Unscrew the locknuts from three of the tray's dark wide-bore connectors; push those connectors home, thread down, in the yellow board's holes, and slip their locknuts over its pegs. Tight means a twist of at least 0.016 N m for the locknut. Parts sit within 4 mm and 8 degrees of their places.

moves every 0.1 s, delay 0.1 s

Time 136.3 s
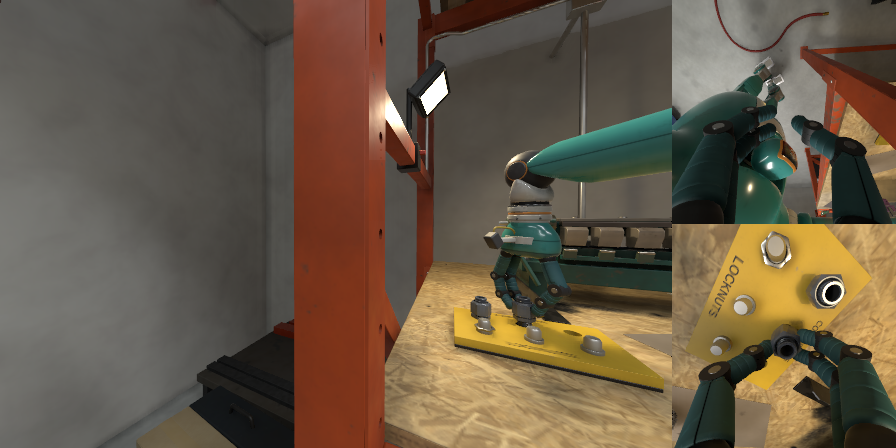C501 R584537350501600502478498598019t500482644i512521646m488516646e601477276 L463481263515599493555498584016t500517645i512484647m488484646e384448259

R500501501t500515494i500482494m500493498
R500502501
R500503500t500516493i500481493m500492497
Rt500519492i500478492m500489496
R501504500t500521490i500477490m500487495
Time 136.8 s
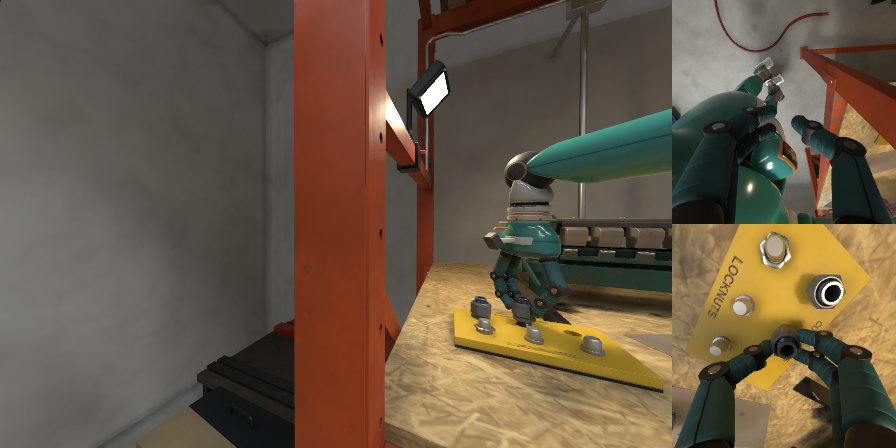C501 R584537350501600502478498598020t500482644i512522646m488516646e600477276 L463481263515599493555497584016t500517645i512484647m488484646e384448259

Rt500522490i500476490m500486495
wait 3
R501504500
hold
R500503501
R501502500
hold
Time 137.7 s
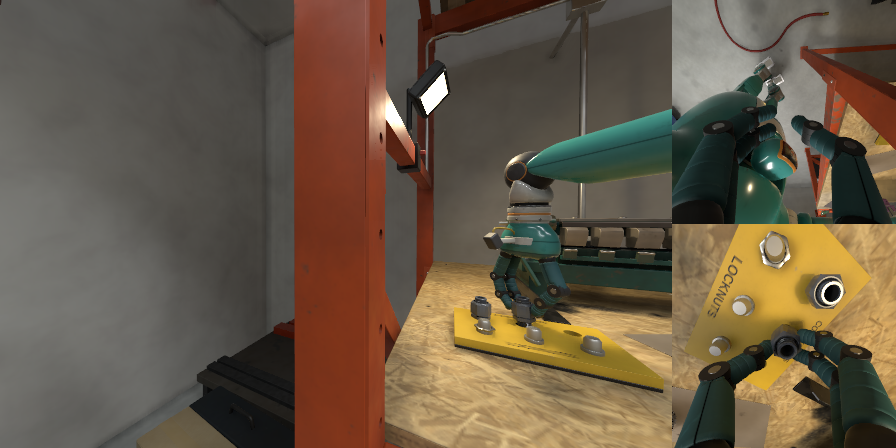C501 R584537351501600502478498598019t500482644i512521646m488516646e600477276 L463481263515599493555498584016t500517645i512484647m488484646e384448259

R502501500
R501501500
R500500499
R499500499
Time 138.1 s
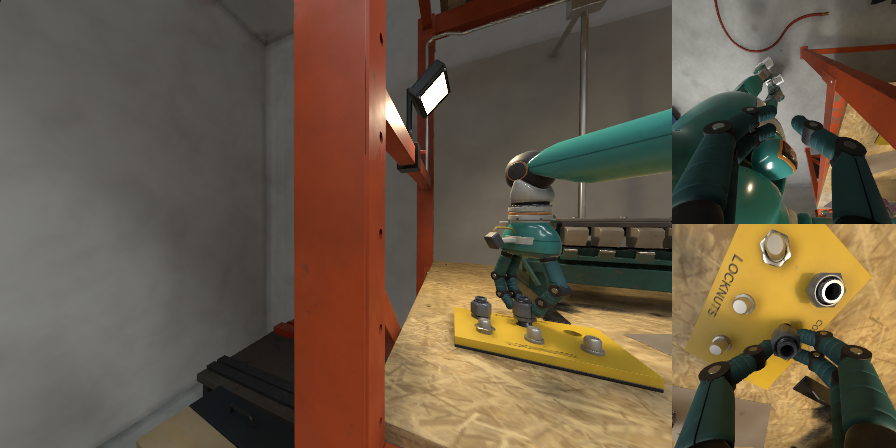C501 R584537350501600502478498598019t500482644i512521646m488516646e601477276 L463481263515599493555498584016t500517645i512484647m488484646e384448259

R499501499t500521491i500477491m500488496
R499502499t500515494i500481493m500492497
R500503500t500514494
R500504500t500517493i500480493m500490497
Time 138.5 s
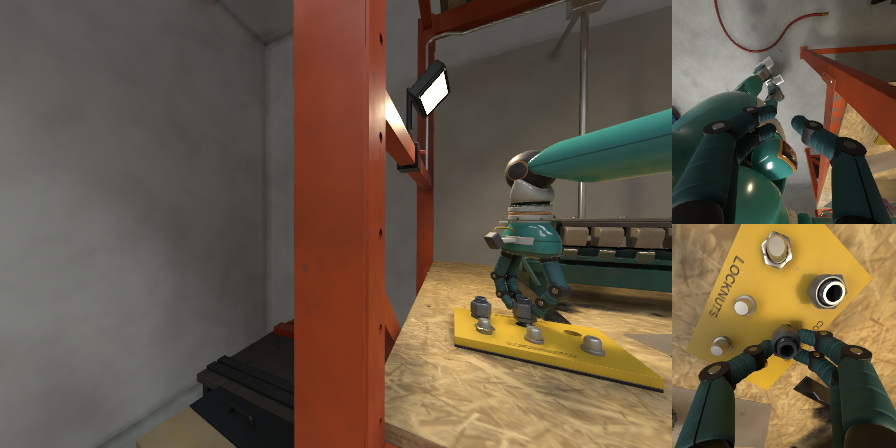C501 R584537350501600502478498598020t500482644i512521646m488516646e601477276 L463481263515599493555497584016t500517645i512484647m488484646e384448259

Rt500520491i500478491m500488496
Rt500522490i500476490m500487495
R499503500
R498502500
hold
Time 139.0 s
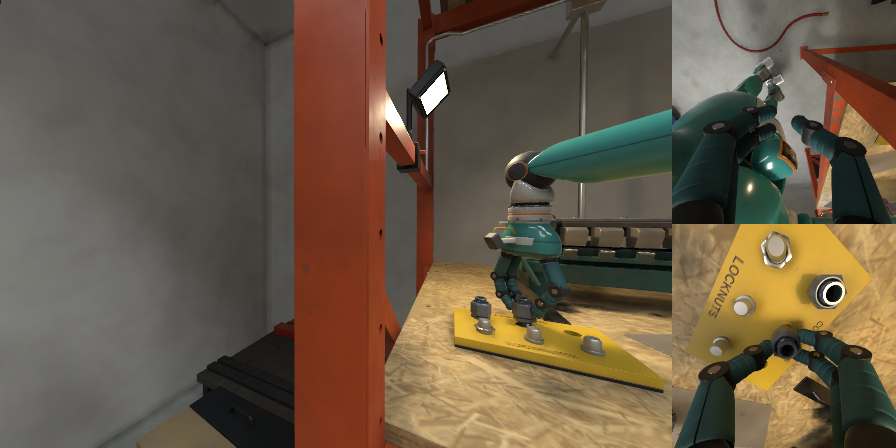C501 R584538350501600502478498598019t500482644i512521646m488516646e601477276 L463481263515599493555498584016t500517645i512484647m488484646e384448259

R499501502
hold
R499501502
R499500502
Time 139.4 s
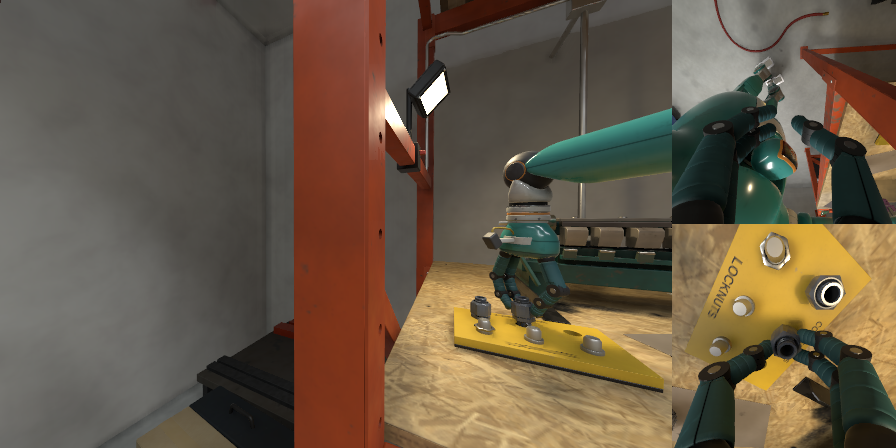C501 R583537350501600502478499598019t500482644i512521646m488516645e600477276 L463481263515599493555498584016t500517645i512484647m488484646e384448259

R500500502
R500501501t500518493i500479492m500490497
R499503500t500514495i500482494m500493498
R499504500i500482493
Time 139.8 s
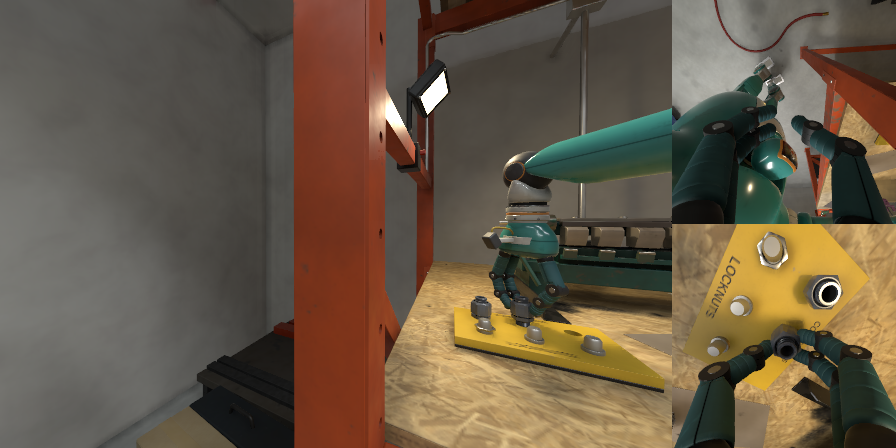C501 R583538351501600502478499598019t500482644i512521646m488516646e600477277 L463481263515599493555498584016t500517645i512484647m488484646e384448259

R500504500t500515494
R500504500
R500504500
R500504500
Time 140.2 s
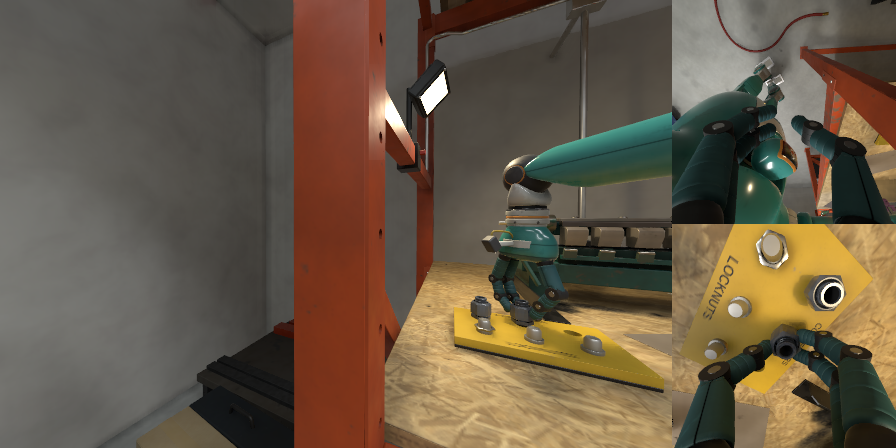C501 R583539351501600502478498598020t500481645i512521646m488516646e600478277 L463481263515599493555497584016t500517645i512484647m488484646e384448258

R500505500
R500505500t500517493i500481493m500492497
R500505500t500520491i500480492m500490496
R500506500500499500500t500522490i500478492m500488496
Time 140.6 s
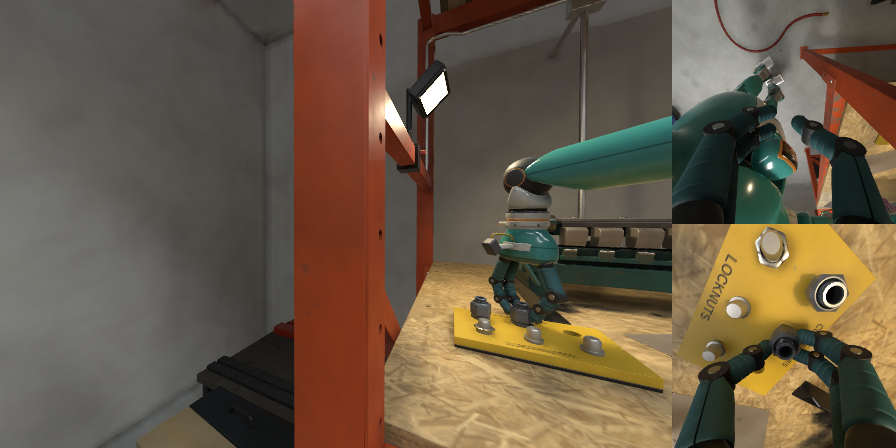C501 R583540351501600502478498598020t500481645i512521646m488515646e600478277 L463481263515599493555497584016t500517645i512484647m488484646e384448259

Rt500523489i500477491m500487495
R500505500500500501500
hold
hold
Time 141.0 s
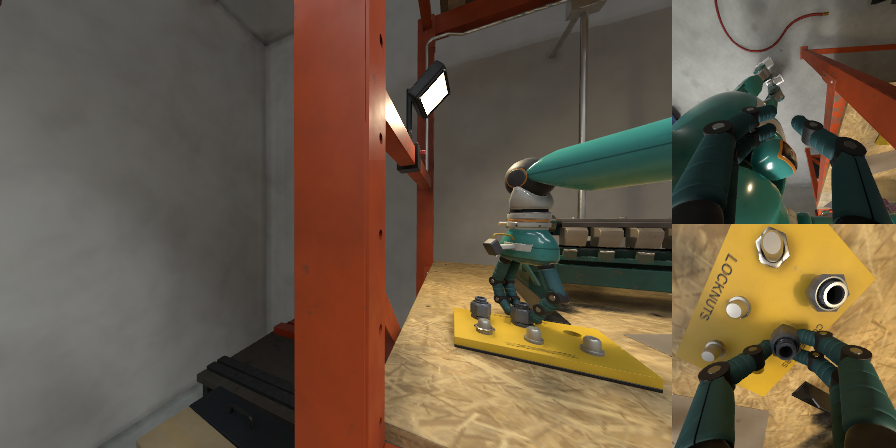C501 R583540351500600503478497597019t500482644i512521645m488515645e600479276 L463481263515599493555498584016t500517645i512484647m488484646e384448259

R500504500501500501500
R500501501500500500500 L500500501
hold
R500501501
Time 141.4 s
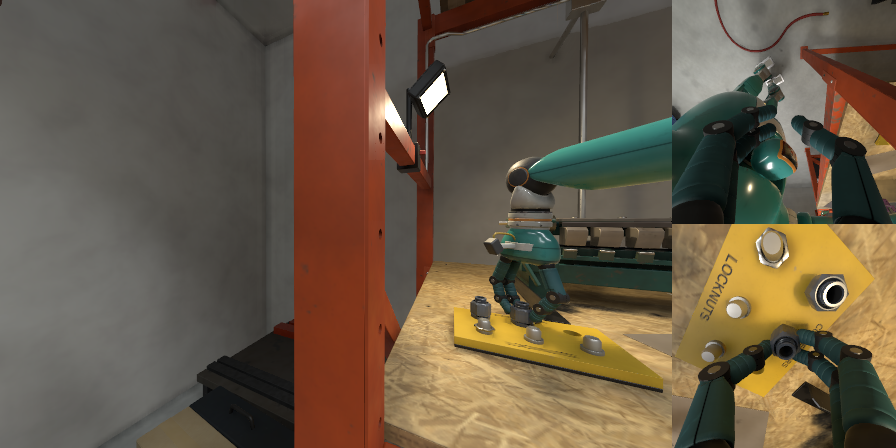C501 R583540351499600503478497597019t500482644i512521646m488515645e601479276 L463481263515599493555498584016t500517645i512484647m488484646e384448259

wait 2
Rt500512496i500488497m500494498
Rt500499500i500499500m500499500
Rt500498500i500501500m500501500
Rt500498500i500503500m500503500
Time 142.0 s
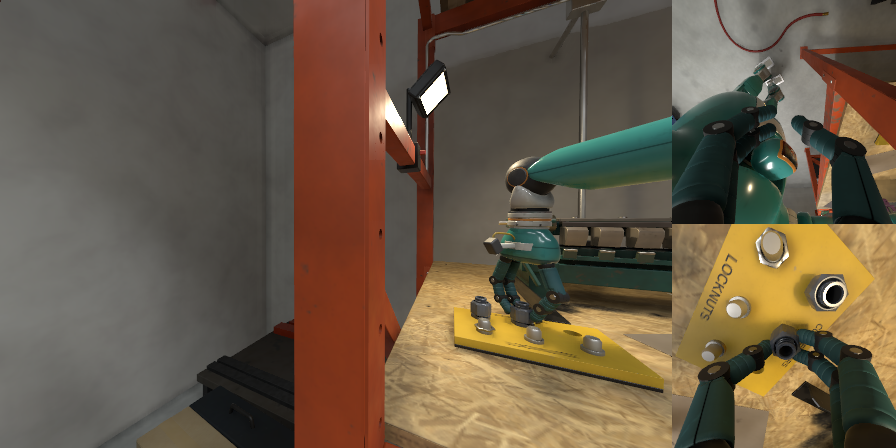C501 R583540351499600503478497597021t500481645i512521646m488515646e601478276 L463481263515599493555497584016t500517645i512484647m488484646e384448259

Rt500497500i500504500m500504500
Rt500495500i500506500m500510500
Rt500494500i500504500
Ri500502501m500507501
